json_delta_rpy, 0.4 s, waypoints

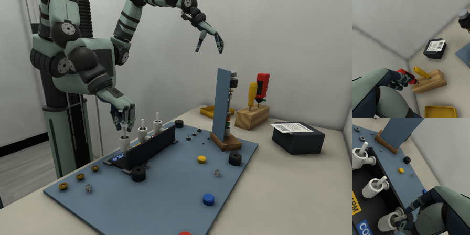R 409 -339 123, 0 1 -100, 100 -1 0, 8, tips 12 24 105, 13 54 106, 5 36 59, -8 35 52. L 571 114 319, 0 0 -100, -100 0 0, 81, tips 13 10 103, 18 -89 104, 3 -89 105, -11 -90 102. Base. Camera 691 -817 352, -25 91 -34, 96 27 2

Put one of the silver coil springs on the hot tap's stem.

{"right": {"position": {"x": -0.7, "y": 0.5, "z": 34.9}, "rotation": {"roll": -0.1, "pitch": 0.0, "yaw": 0.0}, "grip": 0.18, "thumb": {"thumb_x": 0.0, "thumb_y": -4.5, "thumb_z": 0.0}, "index": {"index_x": -0.4, "index_y": 3.9, "index_z": 0.0}, "middle": {"middle_x": 0.0, "middle_y": 0.0, "middle_z": 2.0}, "ring": {"ring_x": 0.0, "ring_y": -0.7, "ring_z": 3.0}}, "left": {"position": {"x": -0.4, "y": 1.3, "z": 0.0}, "rotation": {"roll": -0.1, "pitch": 0.0, "yaw": 0.0}}}
